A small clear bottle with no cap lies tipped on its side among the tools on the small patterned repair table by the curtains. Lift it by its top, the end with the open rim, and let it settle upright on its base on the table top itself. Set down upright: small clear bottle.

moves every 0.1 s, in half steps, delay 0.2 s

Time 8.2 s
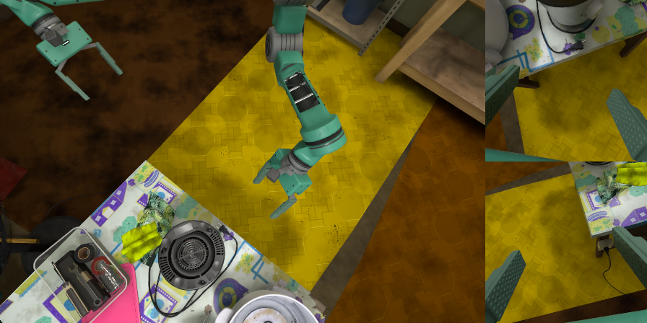C570 R419657354556570455437500422104e449634448 L532672280464584460466528590104e546648395

hold
B500500503
B501500509
B502500518
B503500528
B504501538
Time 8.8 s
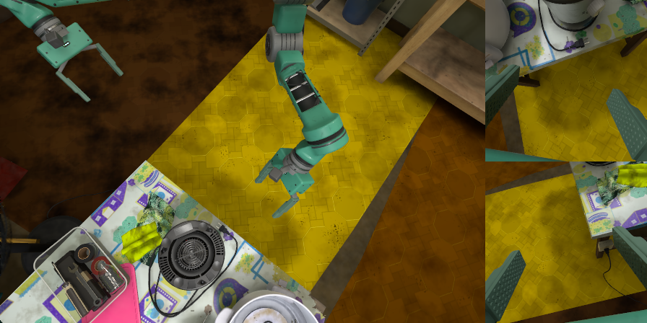C570 R421657352557570456439500421104e448634446 L536672281465584459463528589104e547648396

B505501546
B505501553
B506501560
B506501566
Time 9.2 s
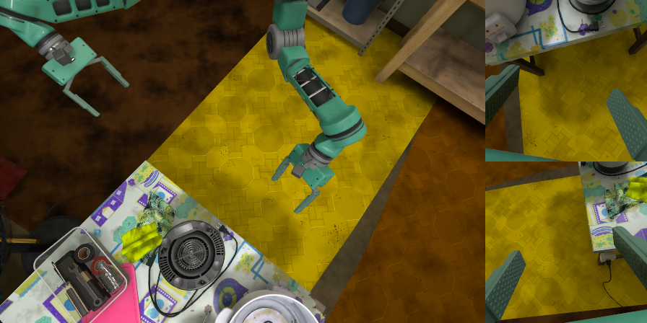C570 R429657340562570465450500413104e443634437 L553672285470584454452528583104e548648401

B507501572
B507501576
B508502578
B508502580
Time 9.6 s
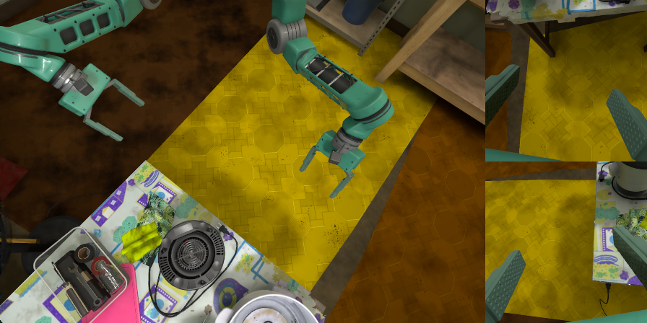C570 R446657324568570479470500405104e439634422 L579672296481584449435528571104e549648408

B508501582
B508501581
B508502580
B508502578
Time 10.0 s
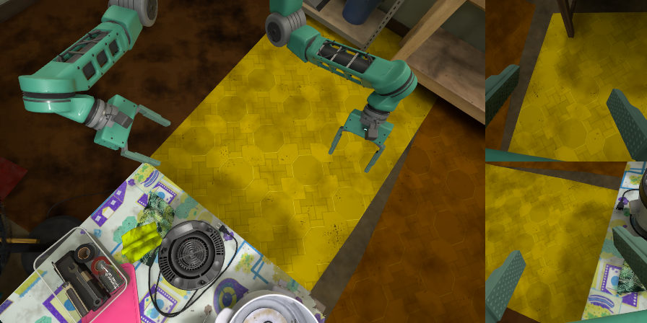C570 R469657310572570496494501400104e439634403 L604672315494584446420528553104e549648417

B507501573
B506501569
B506501563
B506501558
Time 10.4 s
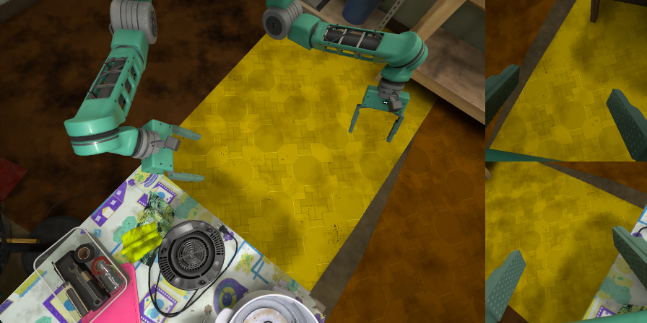C570 R493657303571570512516500401104e442634387 L623672338506584446410528534104e546648425

B505501550
B504501542
B503500534
B502500524
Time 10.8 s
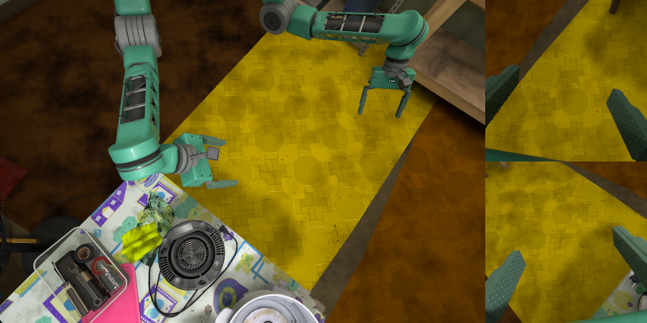C570 R510657301568570523532500405104e447634376 L633672356514584447406528519104e544648430

B502500515
hold
hold
hold
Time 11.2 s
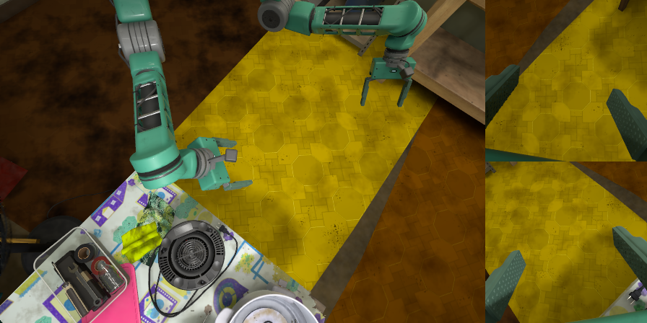C570 R515657301567570526536500407104e448634373 L636672363517584448405528514104e542648431

hold
hold
hold
R466504474498512508494
R432508450496524516487
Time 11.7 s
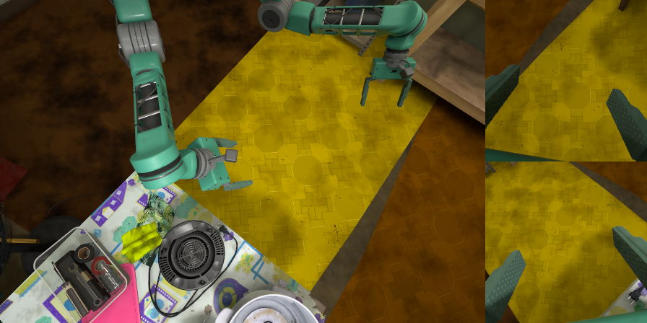C570 R515657301567570526536500407104e448634373 L636672362517584448405528515104e543648431

R412510436495530518500
R410514432496532516480
R408518431498536515500
R408522431499536513479e495512485 Le500498500
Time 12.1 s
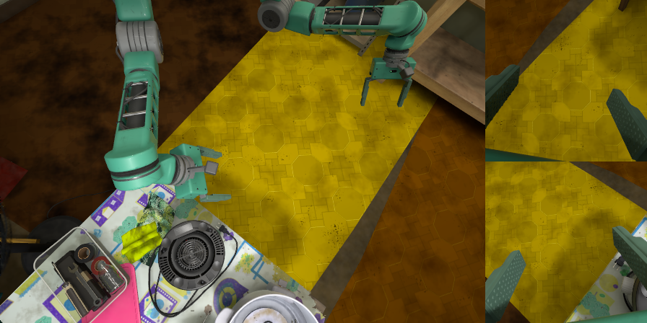C570 R498659288562578511516501401099e447634372 L636672362517584448405528515104e543648431

R406524431498534512500
R408524431497534510489
R409528434498536508500
R409532434499536506491
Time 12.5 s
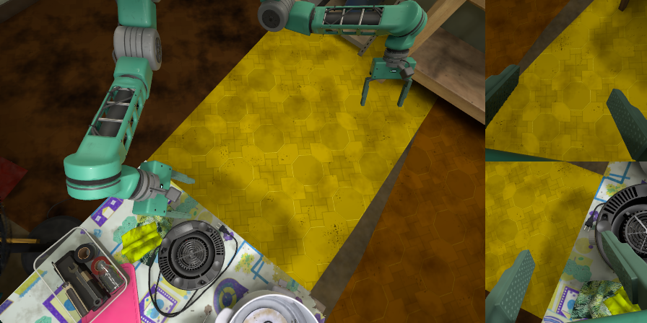C570 R478664274556583495490500400073e446636369 L636672362517584448405528515104e542648431

R410532435500534504500
R409534434501534503491
R410536435499534502500
R412540436499532502492
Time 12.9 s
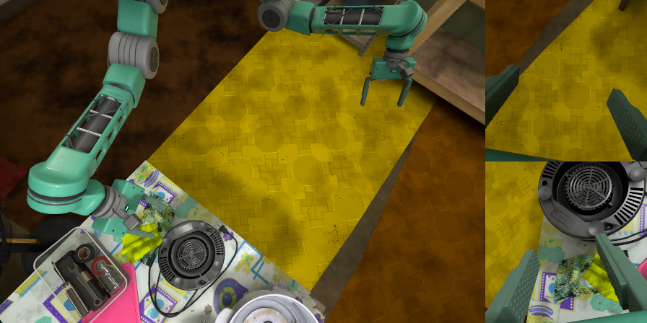C570 R458671260551584482465500406060e443637363 L636672362517584448405528515104e542648431

R414542437500532500500e480512463 Le500498500
R412544436501532498493
R415546440500530496500
R416548441500528496493
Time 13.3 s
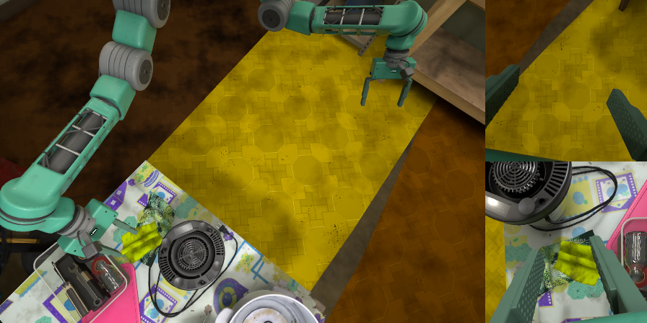C570 R439680247546584471444502417047e438638355 L636672362517584448405528515104e542648431

R420552443502526497500
R421554444502524497497
R431556452502520497500
R444552461502516497500
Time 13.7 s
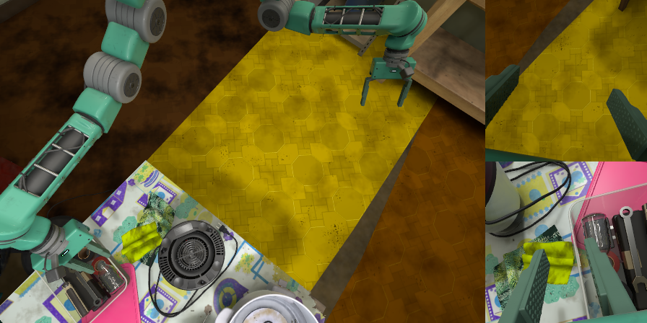C570 R422690235543583464430505429038e431637345 L636672362517584448405528515104e542648431

R469532478
R492510491
hold
hold
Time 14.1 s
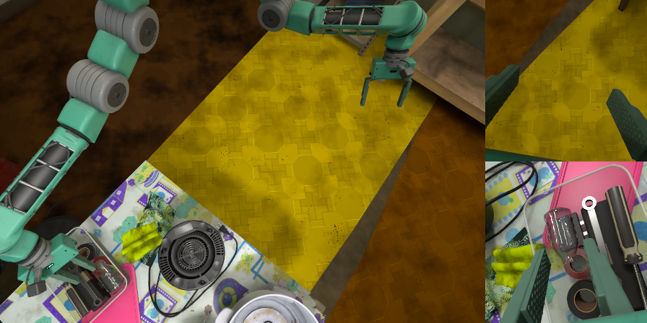C570 R414697229542583462425507434038e427635339 L635672362517584448405528515104e542648431

R503538511500496500497
R507576520500494500500
R510592522500496500500
R507576511
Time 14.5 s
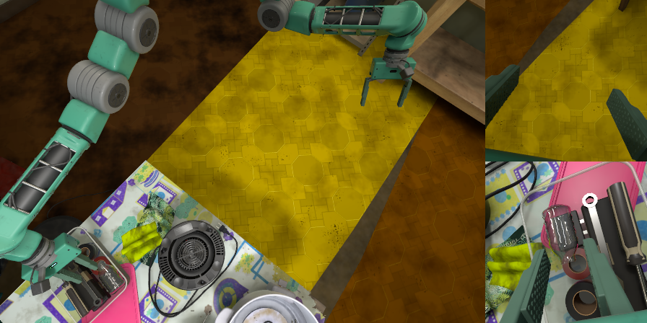C570 R415706232543583463427508432038e427637340 L635672362517584448405528515104e542648431

R502556504499498502500
R500538500499498502494
R502520501500500500500
R502508504
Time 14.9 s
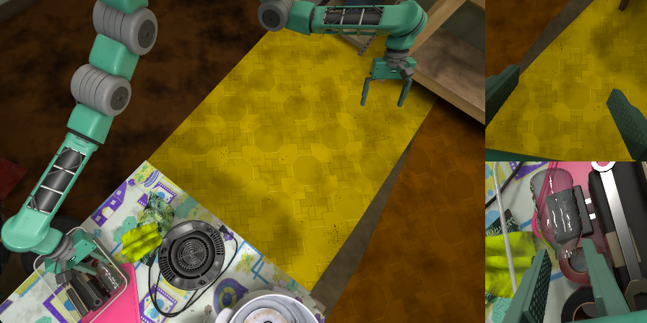C570 R416718233543583463428506431031e427639339 L636672362517584448405528515104e542648431

hold
hold
hold
R500500500500500500491
hold
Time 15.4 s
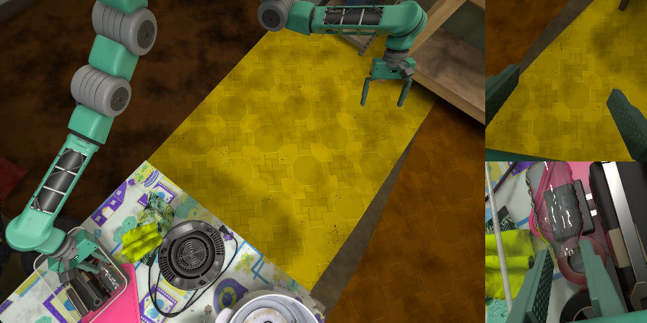C570 R416720234543583463428507431031e427640339 L636672362517584448405528515104e542648431

hold
hold
hold
hold
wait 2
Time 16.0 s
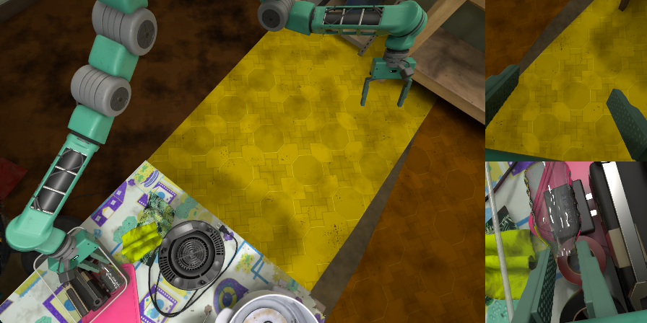C570 R416720234543583463428507431024e427640339 L636672362517584448405528515104e542648431

R500500500500500500497
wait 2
R498466499
R496430495
R492408493497498505500
R492406498494492510500
R495422509485482522500
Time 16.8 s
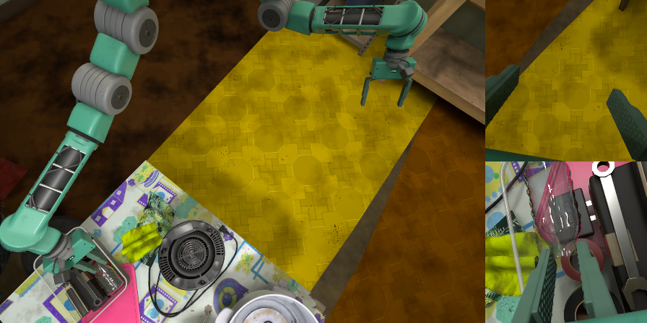C570 R416710233542583463428506431024e428638341 L636672362517584448405528515104e542648431

R497446517478474534500
R499464527477470540500
R499474530478468543500
R496480532480468544500
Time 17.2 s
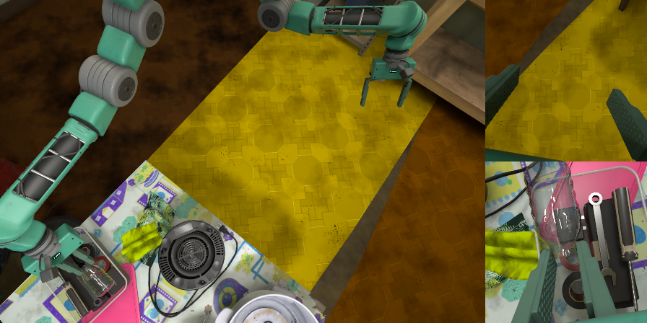C570 R414695235531585458439484422024e433640350 L636672362517584448405528515104e542648431

R496486535481470545500
R500488537485470547500
R501490539488468546500
R498492536488470546500
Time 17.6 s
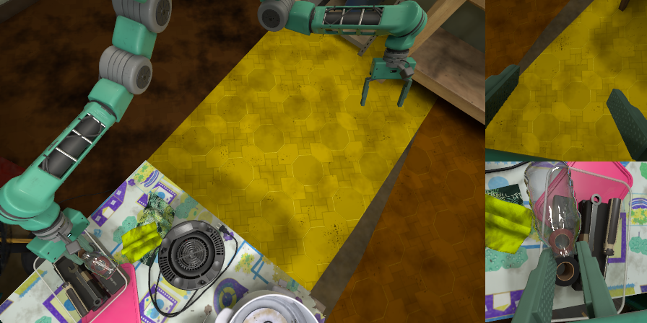C570 R414690243512586451469456416024e440645364 L635672362517584448405528515104e542648431

R497494537489470547500
R499496538491470548500
R499496538493470549500
R498498536496472548500
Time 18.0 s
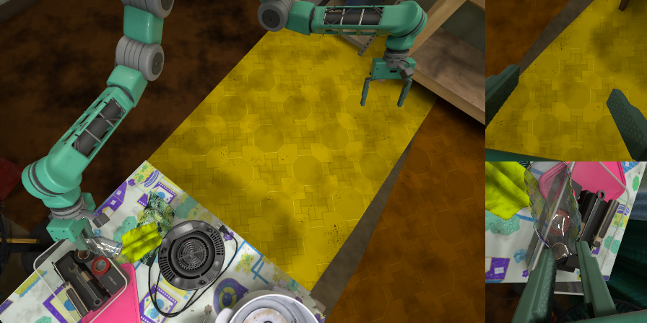C570 R414688251494583445507445417024e446648378 L636672362517584448405528515104e542648431

R496498535496472551500
R499502534498474552500
R499504534501474551500
R498506531502476549500
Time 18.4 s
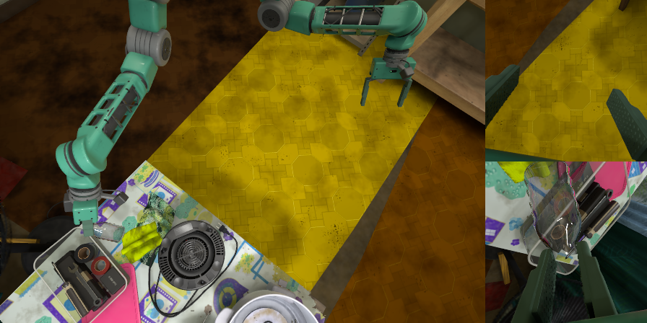C570 R413688259477576439544452424024e449649391 L636672362517584448405528515104e542648431

R498512529503478552500
R497524526504478553500
R499536522505480551500
R498552515505484540500
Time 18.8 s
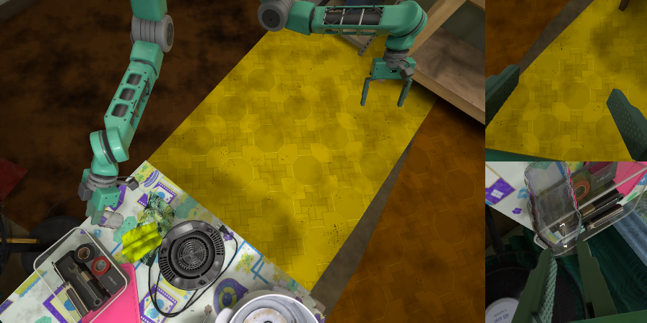C570 R413690266461565435571477434024e449648402 L636672362517584448405528515104e542648431

R498564508504490525500
R497556501502496513500
R498542499502500505500
R500522500501500503500
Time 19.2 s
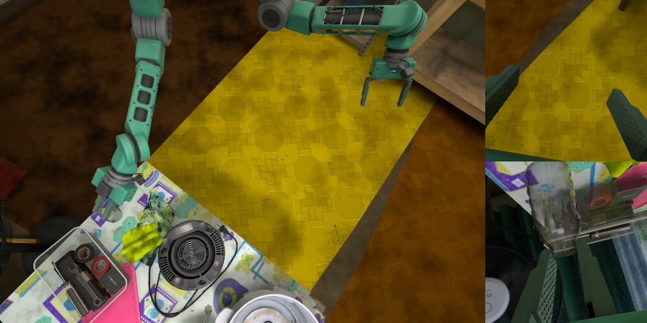C570 R413702268452556433581499441024e447650404 L636672362517584448405528515104e542648431

hold
hold
hold
hold
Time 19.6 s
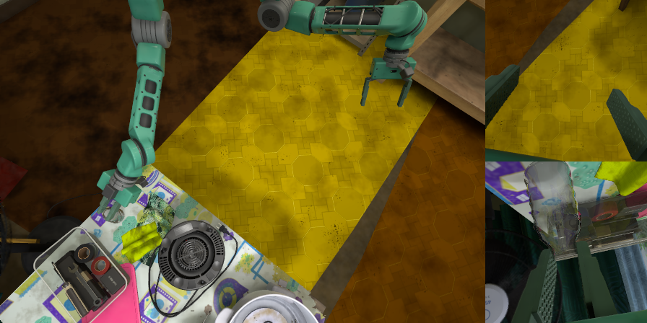C570 R413706268451556433581500442024e447651404 L636672362517584448405528515104e542648431

hold
R500502500
R500504500
R500504500
R500506500
R500506500
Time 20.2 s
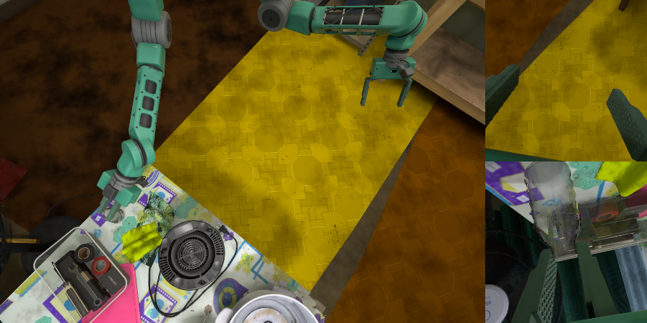C570 R413706268451556433581500441024e447651403 L636672362517584448405528515104e542648431

R500506500
R500506500
R500506500
R500500500
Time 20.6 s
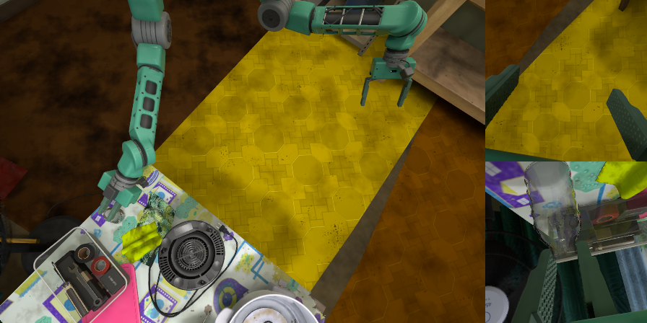C570 R413707268451556433581500441024e447651403 L636672362517584448405528515104e542648431

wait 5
R500500500500500500523
hold
R499500502
hold
hold
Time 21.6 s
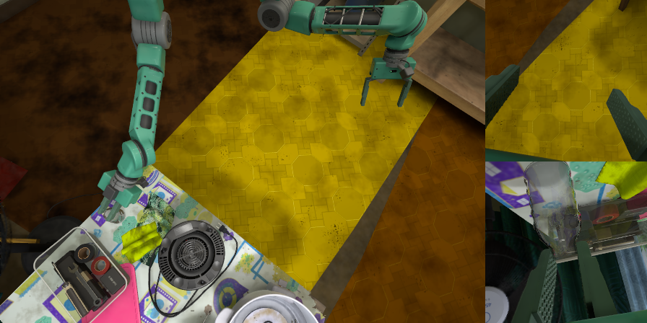C570 R413707268451556433581500441024e447651403 L636672362517584448405528515104e542648431

hold
hold
hold
R500500500500500500526
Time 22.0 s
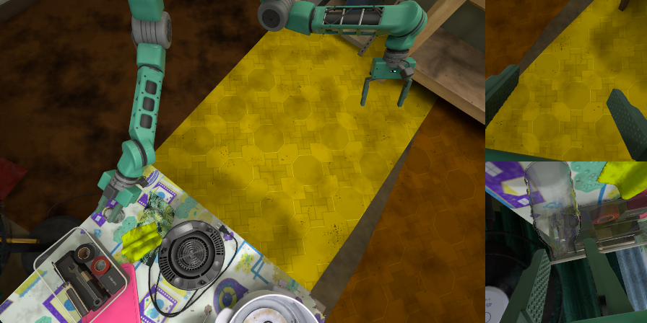C570 R412707269451556433581500441047e447651403 L636672362517584448405528515104e542648431

R507486508
R516468521500500500540
R526444535500500500534
R532426548500500500535
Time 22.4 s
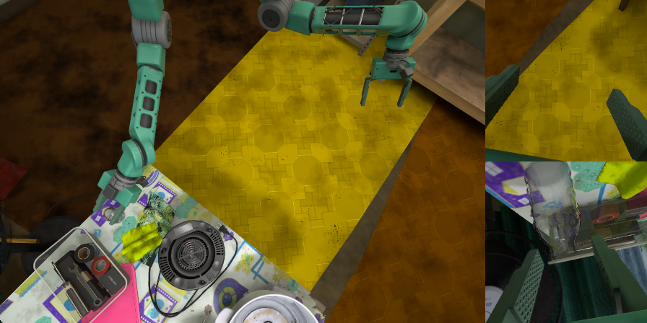C570 R413705270451556433581500442064e447650406 L636672362517584448405528515104e542648431

R537418553e476478558 Le500498500
R534422549
R523444532
R509476512
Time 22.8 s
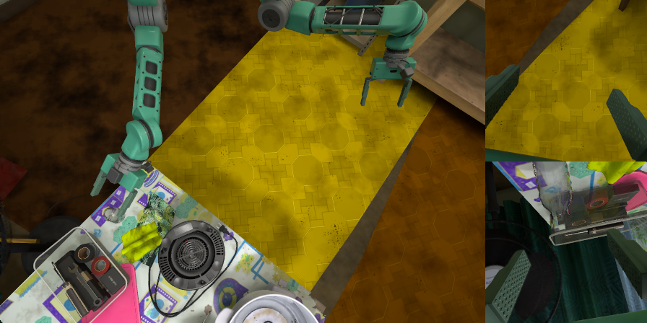C570 R421690280451556433581500442100e442645418 L636672362517584448405528515104e542648431

hold
hold
hold
hold
